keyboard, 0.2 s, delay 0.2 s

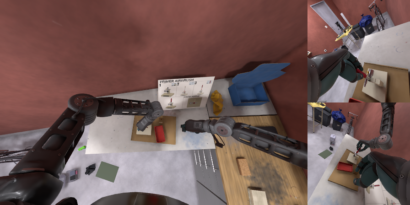R 208 699 93, -1 100 0, -98 -1 22, 21, tips 15 29 124, 23 65 125, 6 65 125, -10 40 66. L -77 808 139, 0 100 -2, 77 1 64, 6, tips 15 -36 124, 24 -57 126, 6 -58 125, -10 -40 63. Base. Head 6 69. Camera 971, 0 93 36, 100 0 0

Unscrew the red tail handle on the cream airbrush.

R> x1 L> s1 q24 x6 thumb 0 -3 -2 index 0 2 0 middle 0 2 0 ring 0 0 -2
